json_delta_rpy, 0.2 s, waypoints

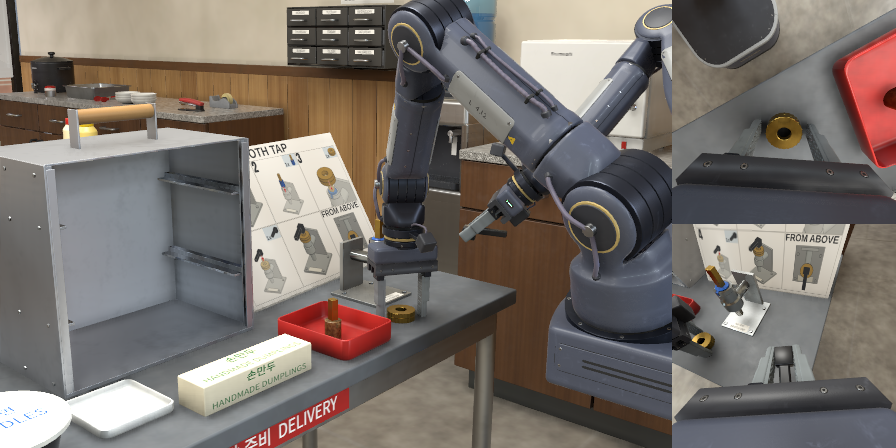R 481 -125 109, 67 31 -68, 42 -91 0, 23. L 468 100 15, 0 0 -100, 54 84 0, 64. Base. Camera -308 1131 486, 65 -72 -24, -74 -67 0

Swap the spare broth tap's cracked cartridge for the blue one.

{"right": {"position": {"x": -0.1, "y": 0.0, "z": 0.1}, "grip": 0.00}, "left": {"position": {"x": -0.1, "y": -0.1, "z": 0.2}, "rotation": {"roll": 0.0, "pitch": -0.1, "yaw": 0.0}, "grip": 0.22}, "base": {"forward": 0.0, "left": 0.1, "turn_left": 0.0}}
